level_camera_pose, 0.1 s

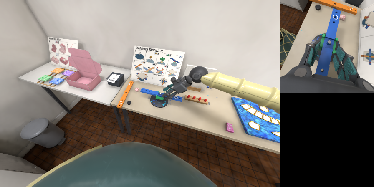R 184 487 468, -54 82 18, 32 0 95, 52. Base. Camera 577, 0 72 69, 100 0 0
R546622367446582518532500595052 B500500500

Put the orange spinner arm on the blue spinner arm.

R546620367
